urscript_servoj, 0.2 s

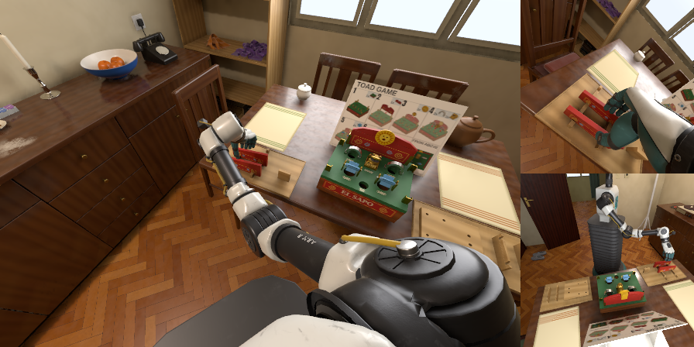R joints 40 -3 68 -30 -80 48, 622 -277 118, 0 0 -100, 67 -74 0, 46, tips 15 18 125, 21 78 126, 4 79 125, -12 80 122, -28 78 109. Torso joints 347. Base. Head -30 48. Camera 78 -42 684, 55 -33 -77, -50 -87 2
servoj([0.6914, -0.0584, 1.1901, -0.5247, -1.4032, 0.8299])
rq_move(134)
set_thumb([0.015, 0.018, 0.125])
set_index([0.021, 0.078, 0.126])
set_middle([0.004, 0.079, 0.125])
set_ring([-0.012, 0.080, 0.122])
set_little([-0.028, 0.078, 0.109])
set_torso([0.347])
set_base([0.000, 0.000, 0.0000])
set_head([-0.5234, 0.8402])

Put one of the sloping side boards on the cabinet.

servoj([0.6671, -0.0541, 1.1769, -0.5336, -1.3796, 0.8591])
rq_move(161)
set_thumb([0.016, 0.030, 0.123])
set_index([0.021, 0.071, 0.125])
set_middle([0.004, 0.076, 0.124])
set_ring([-0.012, 0.073, 0.122])
set_little([-0.028, 0.076, 0.109])
set_base([0.000, 0.000, 0.0004])
set_head([-0.5213, 0.8402])
